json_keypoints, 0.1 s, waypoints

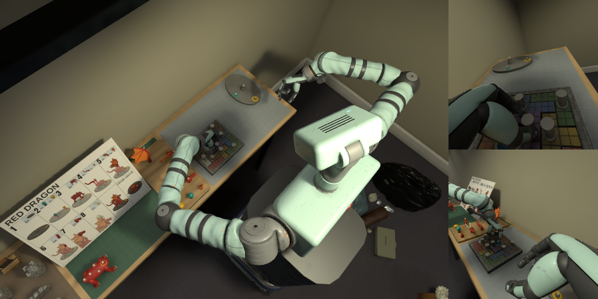R 342 -282 221, -26 56 -79, 91 42 0, 13, tips 13 21 105, 13 58 106, 5 37 62. L 446 -10 46, -40 -25 -88, -51 86 -2, 3, tips 13 -28 104, 13 -50 105, 5 -38 54. Base. Camera 88 426 1265, 24 -33 -91, -72 -69 6
{"right": {"points": [373.4, -349.2, 315.8, 326.9, -289.1, 221.5, 357.1, -275.1, 221.4], "thumb": [12.9, 21.3, 104.8], "index": [13.3, 57.7, 105.9], "middle": [5.2, 36.7, 62.1]}, "left": {"points": [494.1, 20.3, 151.8, 440.5, 0.4, 45.6, 452.3, -19.7, 46.0], "thumb": [13.1, -27.9, 104.2], "index": [13.1, -50.0, 105.3], "middle": [5.5, -37.7, 53.9]}, "base": [0.0, 0.0, 0.000]}

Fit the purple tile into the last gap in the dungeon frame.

{"right": {"points": [372.8, -349.1, 316.5, 325.9, -289.2, 222.1, 356.9, -274.8, 222.0], "thumb": [13.0, 21.1, 104.8], "index": [13.2, 57.6, 105.9], "middle": [5.6, 36.2, 61.7]}, "left": {"points": [494.1, 21.1, 150.7, 441.1, -0.1, 44.7, 451.4, -17.5, 44.9], "thumb": [13.7, -35.5, 102.2], "index": [14.2, -42.8, 102.5], "middle": [5.5, -37.7, 53.7]}, "base": [0.6, -0.3, 0.000]}
